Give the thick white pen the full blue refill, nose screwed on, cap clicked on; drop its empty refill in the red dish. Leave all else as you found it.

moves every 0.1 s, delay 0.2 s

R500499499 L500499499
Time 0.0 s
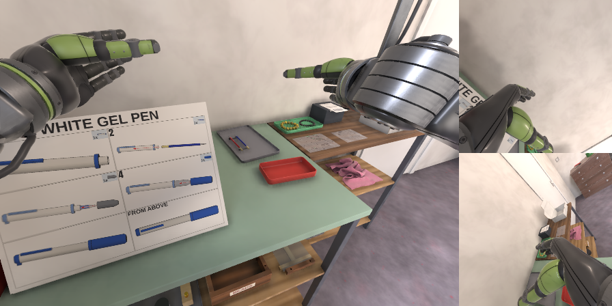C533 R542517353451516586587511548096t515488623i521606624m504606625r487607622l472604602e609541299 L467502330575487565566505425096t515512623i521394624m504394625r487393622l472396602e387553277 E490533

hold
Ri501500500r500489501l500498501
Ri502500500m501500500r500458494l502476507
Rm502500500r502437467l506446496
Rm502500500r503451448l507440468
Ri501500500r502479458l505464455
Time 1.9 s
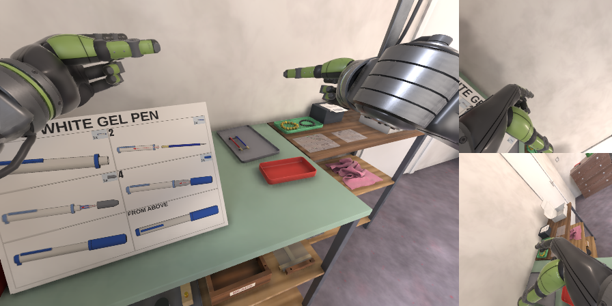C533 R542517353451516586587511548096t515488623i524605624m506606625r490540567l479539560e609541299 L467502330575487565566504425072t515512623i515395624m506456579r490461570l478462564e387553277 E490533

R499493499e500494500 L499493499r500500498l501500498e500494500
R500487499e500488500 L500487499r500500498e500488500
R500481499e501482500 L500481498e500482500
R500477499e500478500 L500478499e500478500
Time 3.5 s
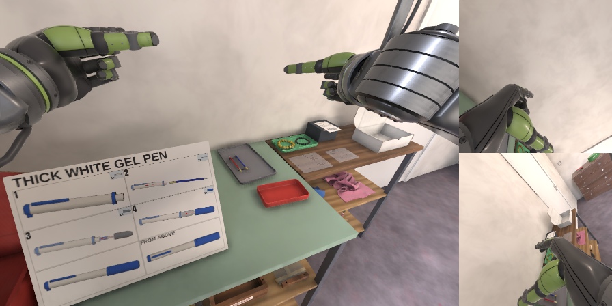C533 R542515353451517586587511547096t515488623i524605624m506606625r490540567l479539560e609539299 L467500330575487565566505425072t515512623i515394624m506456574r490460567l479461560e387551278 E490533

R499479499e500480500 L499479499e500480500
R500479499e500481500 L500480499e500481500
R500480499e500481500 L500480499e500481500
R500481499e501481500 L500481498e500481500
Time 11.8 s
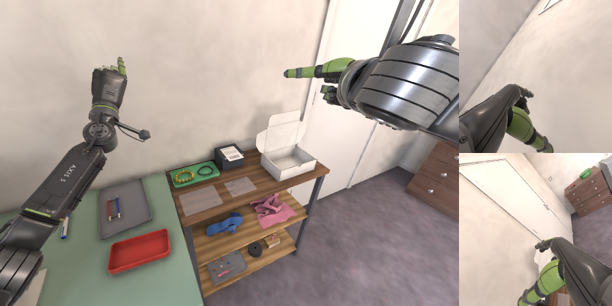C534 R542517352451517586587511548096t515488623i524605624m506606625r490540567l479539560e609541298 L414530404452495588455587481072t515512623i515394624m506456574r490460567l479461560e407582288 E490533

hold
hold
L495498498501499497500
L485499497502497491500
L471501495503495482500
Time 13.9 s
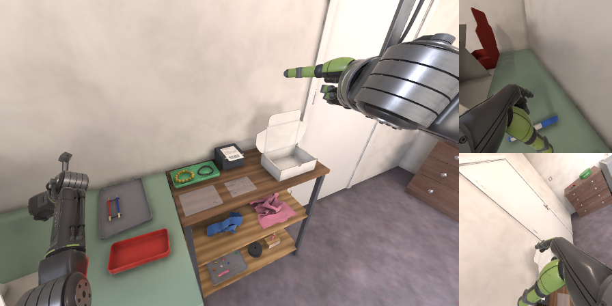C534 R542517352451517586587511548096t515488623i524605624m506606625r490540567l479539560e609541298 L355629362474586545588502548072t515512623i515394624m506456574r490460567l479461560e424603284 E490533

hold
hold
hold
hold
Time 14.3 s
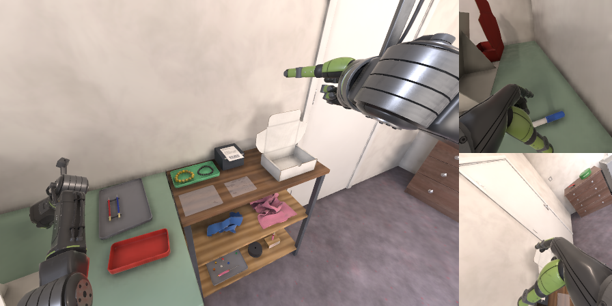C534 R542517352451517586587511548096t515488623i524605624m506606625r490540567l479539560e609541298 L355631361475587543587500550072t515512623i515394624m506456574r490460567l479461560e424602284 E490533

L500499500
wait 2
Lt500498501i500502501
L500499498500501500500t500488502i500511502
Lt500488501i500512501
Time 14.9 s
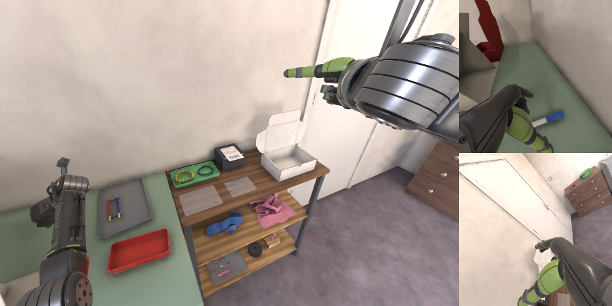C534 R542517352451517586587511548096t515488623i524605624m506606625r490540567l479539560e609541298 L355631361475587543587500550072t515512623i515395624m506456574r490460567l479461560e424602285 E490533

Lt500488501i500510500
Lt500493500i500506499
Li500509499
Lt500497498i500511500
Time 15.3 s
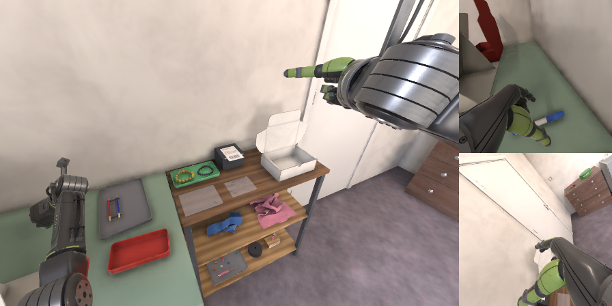C534 R542517352451517586587511548096t515488623i524605624m506606625r490540567l479539560e609541298 L355631361475587543587500549049t515496626i515410626m506456574r490460567l479461560e424602284 E490533

Lt500491500i500511500
Lt500489500i500512500
Lt500489500i500512500
Lt500491500i500506500
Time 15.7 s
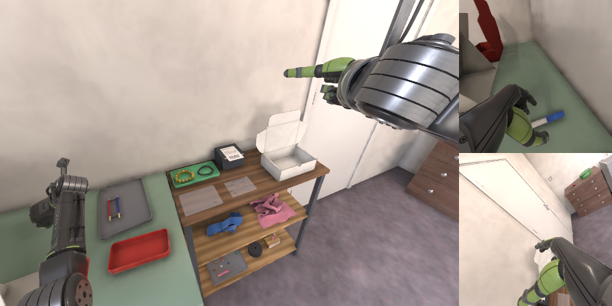C534 R542517352451517586587511548096t515488623i524605624m506606625r490540567l479539560e609541298 L355631361475587543587500549034t515489625i515424626m506456574r490460567l479461560e424602284 E490533

Lt500491500i500505500
Lt500497500
L499506499t501489497i502515496m500500499r500500498l500499498
L498517500501501500500t500495500i500501500m500500501r500500499l500500499
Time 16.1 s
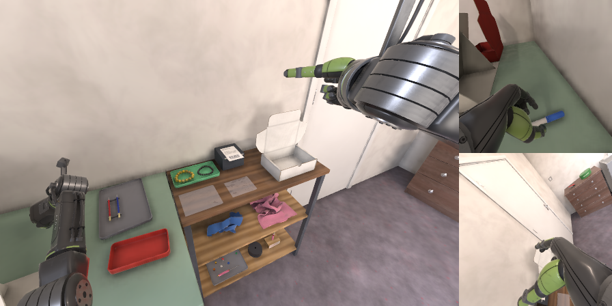C534 R542517352451517586587511548096t515488623i524605624m506606625r490540567l479539560e609541298 L355631361475587543587500549020t515479625i516432626m506456574r490460567l479461560e424602284 E490533

L498521500t501487497i501510497m500500499r500500499l500500499
L498518499t499503501i498493501
L499514498t499503501m500500501r500500501l500500501
L500511498m500500501
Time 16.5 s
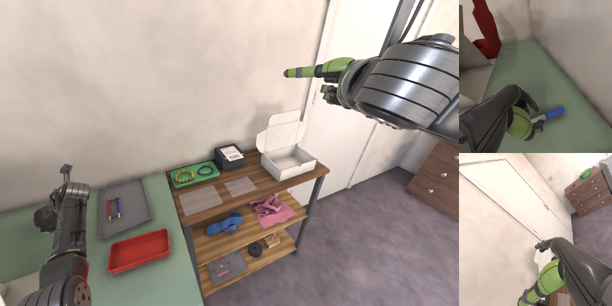C534 R542517352451517586587511548096t515488623i524605624m506606625r490540567l479539560e609541298 L355639361476586544587500548006t516469623i516440624m506456573r490460565l479461559e423603283 E490533

L500510499
L500509499
L500509499
hold
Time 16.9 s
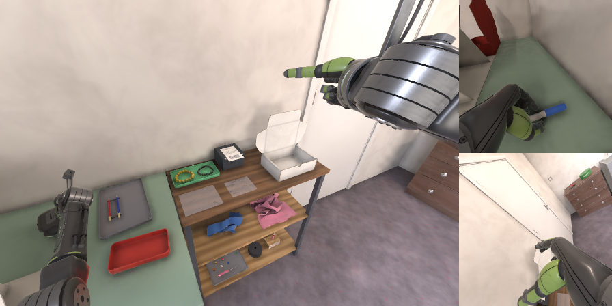C533 R542517352451516586587511548096t515488623i524605624m506606625r490540567l479539560e609541299 L354642361475586545588500548014t516473624i515433625m506456574r490460566l478461560e423604283 E490533

Li500500501
L500508499
Lt498501500
hold
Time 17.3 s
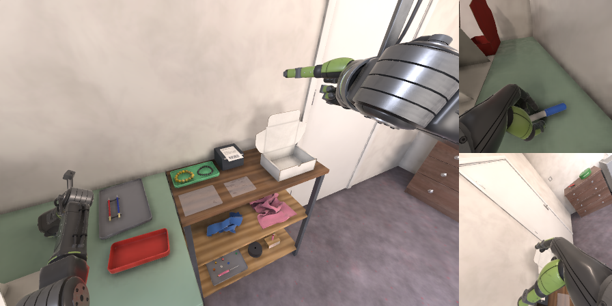C533 R542517353451516586587511548096t515488623i524605624m506606625r490540567l479539560e609541299 L354642362475586545587500549014t516474624i515434625m506456574r490460566l478461560e422603284 E490533

L500508499t497500500i499498500e495500498
Le489500495
Le485500493
Lt497501500e484499493
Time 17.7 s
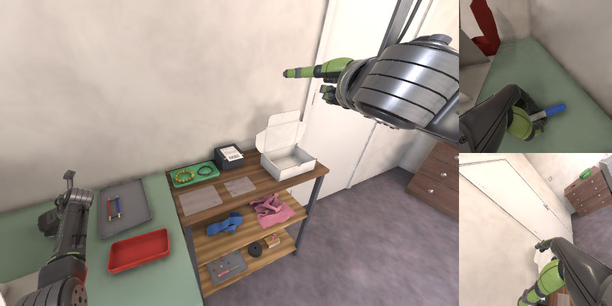C533 R542517353451516586587511548096t515488623i524605624m506606625r490540567l479539560e609541299 L354642362475586545587500549014t516473624i515433625m506456574r490460566l478461560e420604283 E490533

Le483497493
Le484496494
Lt496502501e485495495
Le485494495
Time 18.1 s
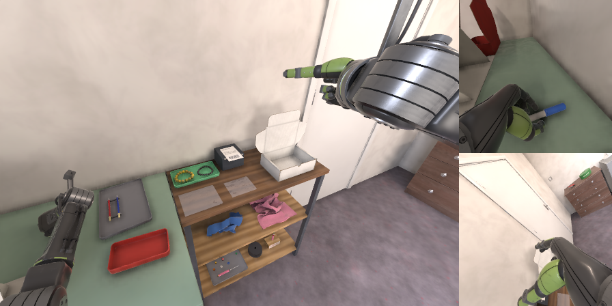C533 R542517353451516586587511548096t515488623i524605624m506606625r490540567l479539560e609541299 L354643362475586545587500548014t516473624i515433625m506456574r490460566l478461560e413602280 E490533

Le485493496
Le486492497
Lt496503500e487491498
Li500499501e489490499
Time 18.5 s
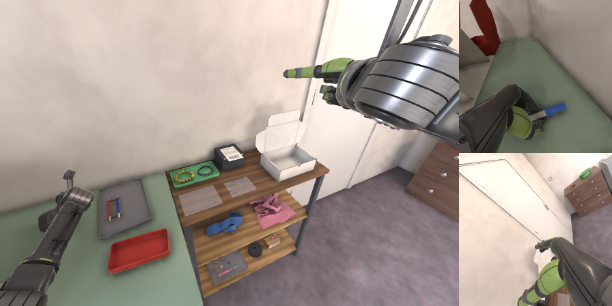C533 R542517353451516586587511548096t515488623i524605624m506606625r490540567l479539560e609541299 L354642362475586545588500548013t516472625i515433625m506456574r490460566l478461560e406599278 E490533

Le490489500
Lt495503500e490488500
Li499497500e491489501
Lt495503500e492489501
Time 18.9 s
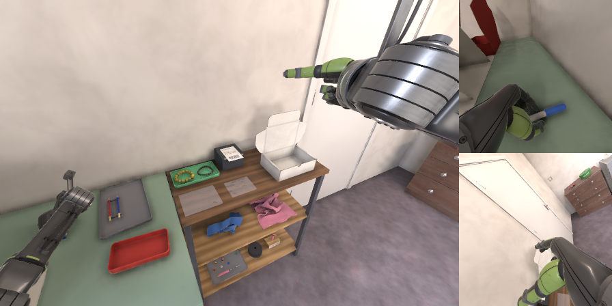C533 R542517353451516586587511548096t515488623i524605624m506606625r490540567l479539560e609541299 L354643362475586545587500549013t516473624i515434626m506456574r490460566l478461560e401594278 E490533

Le493488502
Le494487502
Le495487503
Lt495504501e496488504
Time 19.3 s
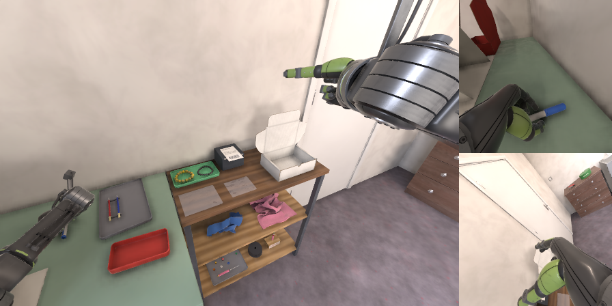C533 R542517353451516586587511548096t515488623i524605624m506606625r490540567l479539560e609541299 L354643362475586545587500549014t516473624i515433625m506456574r490460566l478461560e397589278 E490533

Le498489504
Lt494504501i499497501e499488505
Le500487506
Le501488506
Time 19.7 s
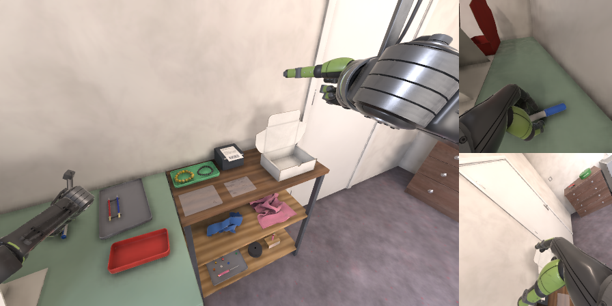C533 R542517353451516586587511548096t515488623i524605624m506606625r490540567l479539560e609541299 L354643362475586545587500549013t516473624i515433625m506456574r490460566l478461560e395582279 E490533

Le502488507
Le503488507
Lt494505500e504489507
Le505490508
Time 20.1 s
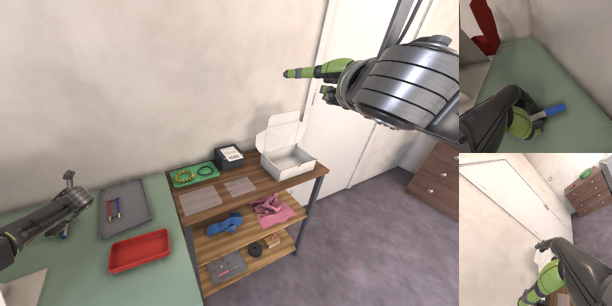C533 R542517353451516586587511548096t515488623i524605624m506606625r490540567l479539560e609541299 L354643362475586545587500549013t515473625i515433626m506456574r490460566l478461560e394576281 E490533

L501507499t498496500i500505500e505492506
L502503499t499496500e503495504
L502501499t499495500i500506500e501497502
Lt499494500i500507500
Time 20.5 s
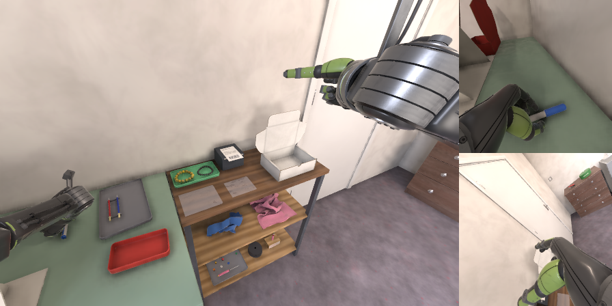C533 R542517353451516586587511548096t515488623i524605624m506606625r490540567l479539560e609541299 L354642362475586545587500549012t516472625i515435626m506456574r490460566l478461560e395571283 E490533

L501501498500500500500t500494500i501506500
Lt499494500i501507500
L501501499t499494499i501507499
Lt499494498i501506498r500500499
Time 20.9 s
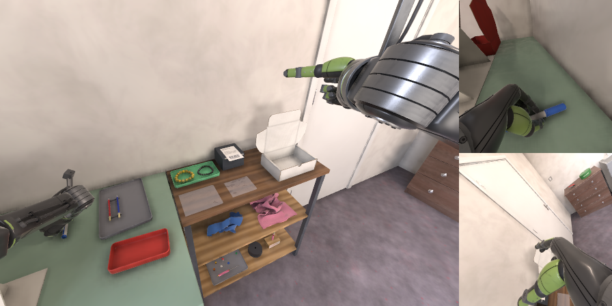C534 R542517352451517586587511548096t515488623i524605624m506606625r490540567l479539560e609541299 L355642361475586545587500549003t516467625i516442626m506456574r490460566l478461560e395570283 E490533

L501499499t500489496i502511496m500500497r500500497l500500498
L500494499t501484494i503515493l501500497
L500487499t500486495i502513495m500500497r500500497
L503479498t501491497i501508497m500500497r500500497l501499497
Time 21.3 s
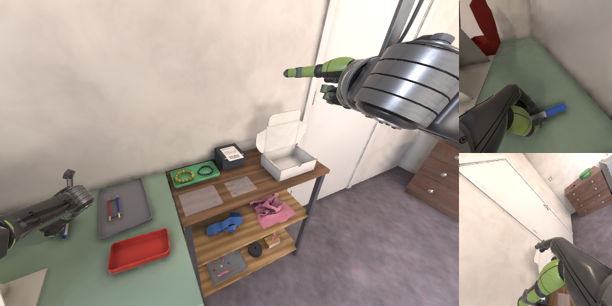C534 R542517352451517586587511548096t515488623i524605624m506606625r490540567l479539560e610541298 L355642361476586544587500549001t515466624i517444626m506456572r490460564l479461558e394570282 E490533

L511474498500502500500t501494498i500506498m500500497r500500497
L524471498500505500500m500500497r500500497l500500498
L535471498500507500500t502493498m500500497l500500498
L541472497500507500500t502491498i501507498m500500497r500499498e494480496
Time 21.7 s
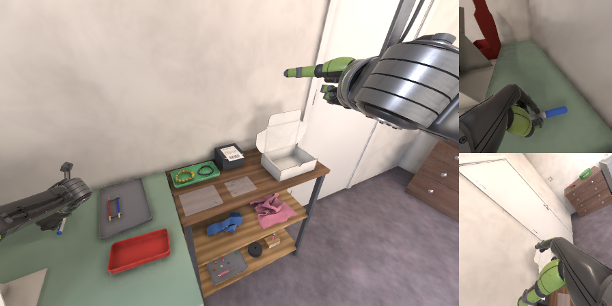C534 R542517352451516586587511548096t515488623i524605624m506606625r490540567l479539560e610541298 L360632361477586545589500546001t515466624i516444625m506456569r490460560l479460555e390563279 E490533

L543473497500508500500t502490497i501509497m500500497r500499498l500499498e497481499
L544474497500508500500t502489497i502511496m500500497e498485499
L544474497500508499500t502488496i502512495m500499498r500499498l500499498e501485501
L544473497500508500500t502486496i503513495m500499498
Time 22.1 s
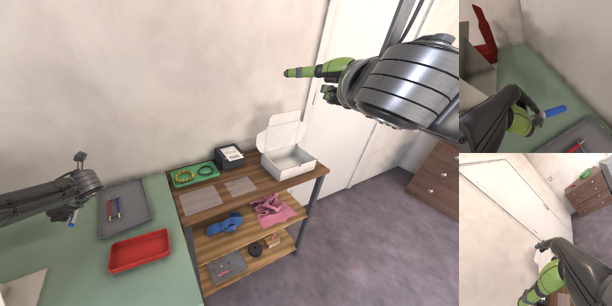C534 R542517352451516586587511548096t515488623i524605624m506606625r490540567l479539560e609541298 L378620360482586548594500535000t516465624i516444626m506456565r490459558l478459552e387556277 E490533

L543473497499508500500i502513495l500499499
L543474497499508500500t502485495r499499499
L544473498500508499500t502486495
L544474497500509499500r500499499e509485507
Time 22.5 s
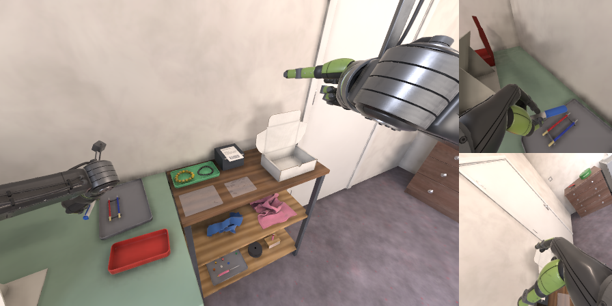C534 R542517352451516586587511548096t515488623i524605624m506606625r490540567l479539560e610541298 L397609359488586549597500524000t516465624i516445625m506455563r490458556l478458551e389550279 E490533

L543473497500509500500t501489496i502511496
L542473497500508500500t501490497i501510497
L543473497500508500500t501494498i501506498e516484511
L543474497500508500500m500500501r500500501e518480511
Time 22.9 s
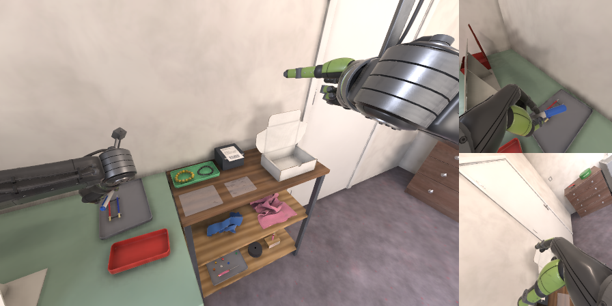C534 R542517352451517586587511548096t515488623i524605624m506606625r490540567l479539560e609541298 L416598358494586550599500511000t516465624i516444626m506455563r490457556l478458551e393544282 E490533

L543474497500508500500l501501501e520480511
L543473497500508499500m500501502
L542474497500508499500
L539475497500508500500
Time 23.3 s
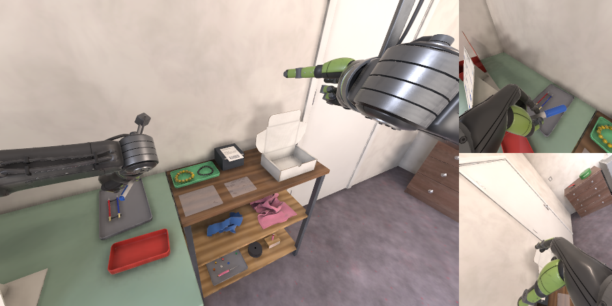C534 R542517352451516586587511548096t515488623i524605624m506606625r490540567l479539560e609541298 L435587357501586551600500499001t516465624i516444626m506455564r490458557l479459552e401536286 E490533

L534478497500507500500
L526483498500505500500
L517489498500503500500
L507494498
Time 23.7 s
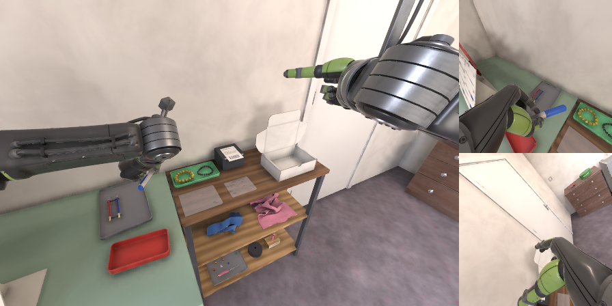C534 R542517352451516586587511547096t515488623i524605624m506606625r490540567l479539560e609541298 L450578356505586550599500489000t516465624i516444626m506456565r490458557l479459552e408532290 E490533

hold
hold
hold
L499499499
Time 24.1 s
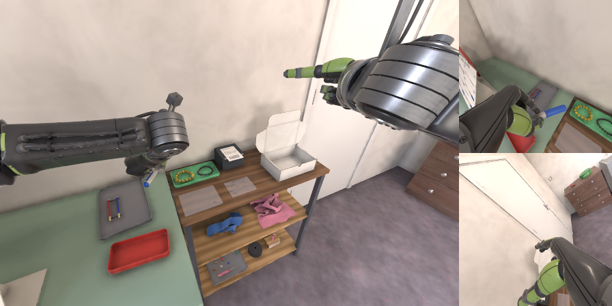C534 R542517352451517586587511548096t515488623i524605624m506606625r490540567l479539560e609541298 L452577356506586550599500488000t516465624i516444626m506456565r490458557l479459552e410531290 E490533

hold
hold
L498500499
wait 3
B500500503
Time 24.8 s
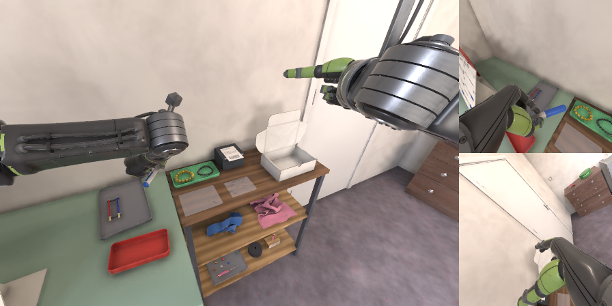C534 R542517352451516586587511548096t515488623i524605624m506606625r490540567l479539560e609541298 L452577356506586550599500488000t516465624i516444626m506456565r490458557l479459552e409531290 E490533

B500500512
B500501527
B500501541
B500502553
B500503563
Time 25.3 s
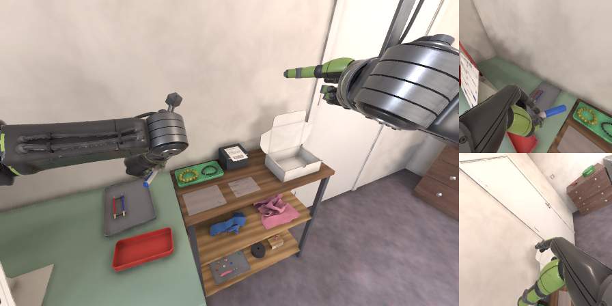C534 R542517352451516586587511548096t515488623i524605624m506606625r490540567l479539560e607541300 L451577356506586550599500488000t516465624i516444626m506456565r490458557l479459552e407531289 E490533

B500503570
B499502573
B499502572
L501498498 B500503568
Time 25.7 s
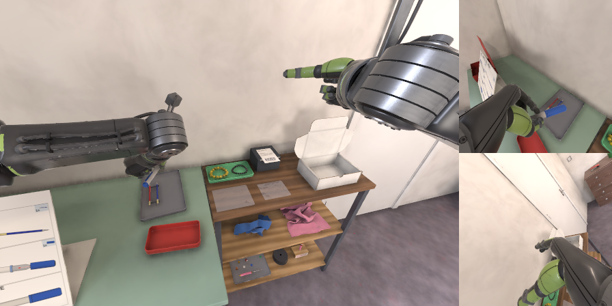C534 R542517352451517586587511548096t515488623i524605624m506606625r490540567l479539560e607541301 L451577356506586550599500488000t516465624i516444626m506456565r490458557l479459552e407531287 E490533

B500503562
B500502552
B500501539
B500501525
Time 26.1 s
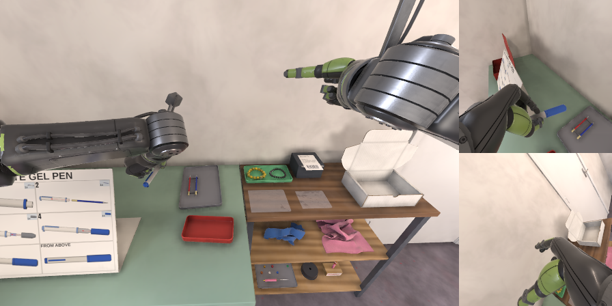C534 R542517352451517586587511548096t515488623i524605624m506606625r490540567l479539560e608541300 L452577356506586550599500488000t516465624i516444626m506456565r490458557l479459552e408531289 E490533

B500500511
hold
hold
hold
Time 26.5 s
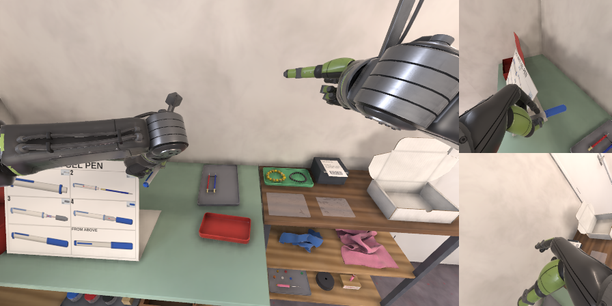C534 R542517352451517586587511547096t515488623i524605624m506606625r490540567l479539560e610541298 L452577356506586550599500488000t516465624i516444626m506456565r490458557l479459552e410531290 E490533

hold
hold
E505508
E518529
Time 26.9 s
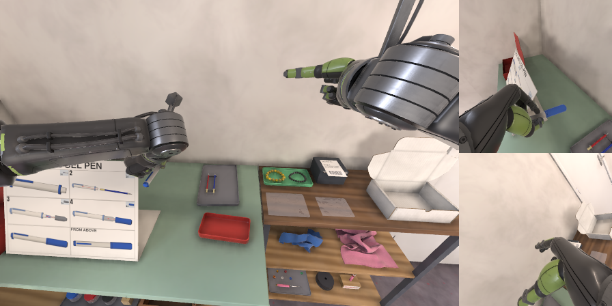C534 R542517352451516586587511548096t515488623i524605624m506606625r490540567l479539560e609541298 L452577356506586550599500488000t516465624i516444626m506456565r490458557l479459552e409531290 E490533

E533553
E540564
Lt502494499r500500501l500500501 E532551
hold
